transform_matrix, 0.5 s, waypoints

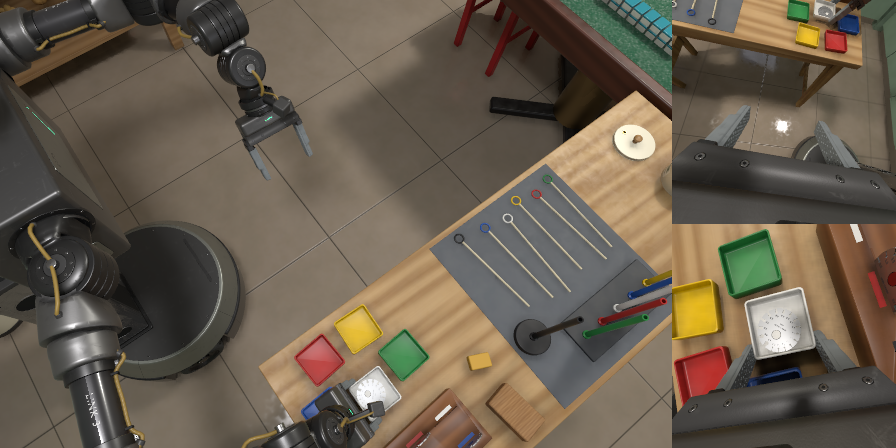R 335 -689 21, 48 -1 -88, -1 -100 0, 79. L 485 -222 183, -3 -62 -79, -100 5 0, 90. Camera 291 -668 1045, 21 30 -93, 81 -59 -1
right matrix: 0.875 -0.015 0.484 0.335 -0.011 -1.000 -0.010 -0.689 0.484 0.003 -0.875 0.021; gripper: 0.079
left matrix: -0.043 -0.999 -0.030 0.485 -0.787 0.052 -0.615 -0.222 0.616 -0.003 -0.788 0.183; gripper: 0.090

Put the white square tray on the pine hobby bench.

right matrix: 0.875 -0.015 0.483 0.335 -0.013 -1.000 -0.009 -0.689 0.483 0.002 -0.875 0.019; gripper: 0.069
left matrix: -0.043 -0.999 -0.030 0.485 -0.787 0.052 -0.615 -0.222 0.616 -0.003 -0.788 0.184
